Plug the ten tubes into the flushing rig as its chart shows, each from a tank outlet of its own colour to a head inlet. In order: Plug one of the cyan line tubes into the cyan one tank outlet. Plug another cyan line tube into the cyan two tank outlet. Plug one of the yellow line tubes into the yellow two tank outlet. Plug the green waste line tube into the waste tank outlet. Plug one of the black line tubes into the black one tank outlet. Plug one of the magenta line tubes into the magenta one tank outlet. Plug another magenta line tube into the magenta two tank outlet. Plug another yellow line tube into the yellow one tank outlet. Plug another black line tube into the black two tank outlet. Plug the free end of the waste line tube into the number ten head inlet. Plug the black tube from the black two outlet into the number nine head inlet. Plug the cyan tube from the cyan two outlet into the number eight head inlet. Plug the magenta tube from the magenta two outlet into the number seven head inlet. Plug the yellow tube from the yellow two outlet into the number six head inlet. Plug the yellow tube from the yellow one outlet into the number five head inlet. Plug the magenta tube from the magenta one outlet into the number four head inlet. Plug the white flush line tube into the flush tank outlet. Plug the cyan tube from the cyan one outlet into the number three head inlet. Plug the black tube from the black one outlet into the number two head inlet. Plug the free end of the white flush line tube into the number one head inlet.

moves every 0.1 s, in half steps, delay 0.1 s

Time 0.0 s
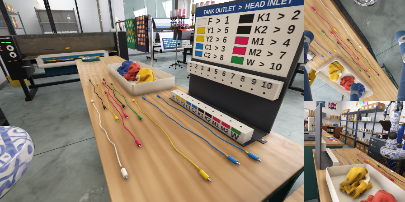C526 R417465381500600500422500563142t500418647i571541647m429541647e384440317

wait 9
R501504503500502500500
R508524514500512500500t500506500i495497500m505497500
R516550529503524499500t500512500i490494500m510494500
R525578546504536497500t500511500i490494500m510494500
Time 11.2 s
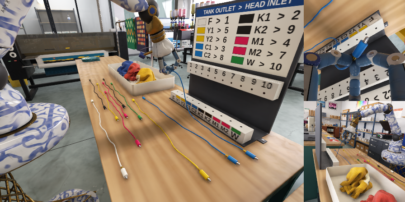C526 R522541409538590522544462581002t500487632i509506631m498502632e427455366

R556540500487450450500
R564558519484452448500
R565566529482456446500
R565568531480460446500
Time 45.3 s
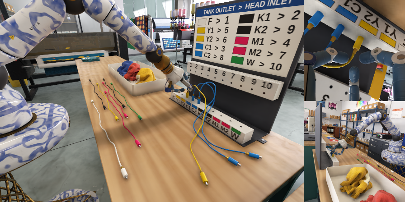C526 R542567423564573525457506590023t500480633i517509633m483510633e441473379

R415464483468468499500
R409480488456456499500t500501500
R406490496452450501500
R403492504452448501500
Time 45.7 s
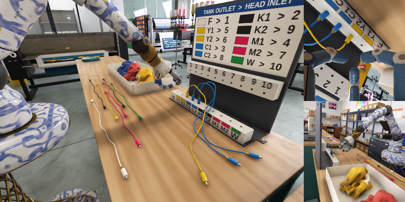C526 R525560419559577523439524576024t500480633i517510633m483510633e430461376

R399492519449446503500e449468505
R395494537449448505500e453476511
R390496550453448507500e463484508
R390498554457448511500e473490505
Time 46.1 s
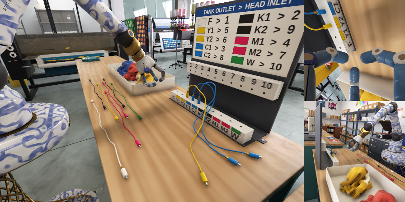C526 R503558423551585515417544535024t500480633i517510633m483510633e419453376

R389498558462450516500
R387498560467454523500
R387496558473454529500
R389496556478456534500
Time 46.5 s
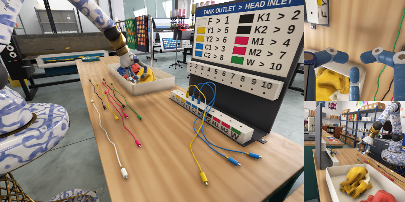C526 R479558434538592507408538491024t500480633i517510633m483510633e414452377

R391498557482458538500
R397498555488462541500
R421498542492470535500
R445498528495478526500
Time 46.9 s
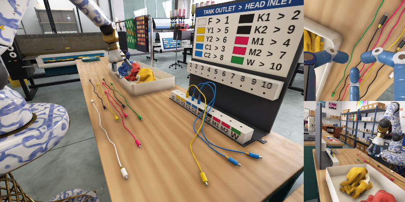C526 R456557446512599502409512460024t500481633i517510633m483510633e418455380

R470500515498488514500
hold
hold
hold
